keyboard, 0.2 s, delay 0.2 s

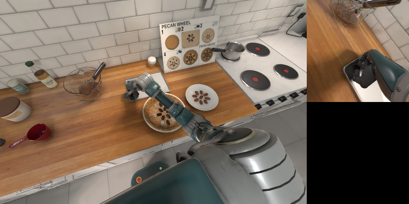R -131 617 433, 0 100 0, -73 0 68, 4, tips 17 33 106, 18 60 107, 7 44 71, -9 40 63, -21 39 56. Base. Head -24 58. Camera 616, 0 85 52, 100 0 0

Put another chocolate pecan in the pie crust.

> r8 w1 x4 middle 0 0 -2 ring -1 0 -3 little 0 0 -1
